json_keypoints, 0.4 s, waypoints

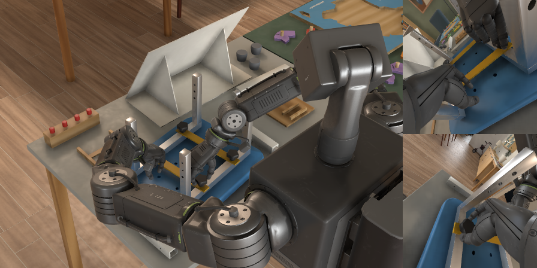R 472 -75 83, 0 0 -100, 22 98 0, 19, tips 11 16 104, 12 59 106, 6 37 53, -8 35 47, -18 35 43. L 585 -6 71, 0 0 -100, -17 99 0, 10, tips 12 -23 105, 13 -56 105, 5 -36 62, -8 -34 55, -18 -33 50. Base. Camera -323 669 1203, 55 -51 -66, -68 -74 1
{"right": {"points": [471.9, -75.0, 203.4, 467.7, -94.1, 83.4, 476.2, -55.8, 83.4], "thumb": [11.2, 16.4, 104.2], "index": [12.0, 59.1, 105.6], "middle": [5.8, 37.5, 53.0], "ring": [-8.1, 35.1, 46.8], "little": [-18.4, 35.1, 43.0]}, "left": {"points": [584.9, -6.0, 190.8, 582.1, 9.0, 70.9, 587.2, -21.1, 70.8], "thumb": [12.5, -23.0, 104.6], "index": [12.9, -55.7, 105.3], "middle": [5.4, -36.4, 62.3], "ring": [-8.0, -33.7, 55.0], "little": [-18.2, -33.3, 49.7]}, "base": [0.0, 0.0, 0.000]}

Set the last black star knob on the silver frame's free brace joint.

{"right": {"points": [472.3, -75.0, 203.0, 469.3, -96.9, 83.0, 475.0, -53.0, 83.0], "thumb": [10.7, 12.2, 104.2], "index": [11.9, 62.4, 105.6], "middle": [5.8, 37.5, 53.1], "ring": [-8.1, 34.3, 46.8], "little": [-18.3, 34.2, 43.0]}, "left": {"points": [584.9, -6.9, 159.2, 582.2, 8.2, 39.3, 587.3, -21.7, 39.2], "thumb": [12.8, -23.2, 104.6], "index": [12.7, -56.1, 105.2], "middle": [5.3, -36.5, 62.0], "ring": [-8.0, -33.7, 55.1], "little": [-18.2, -33.3, 49.3]}}
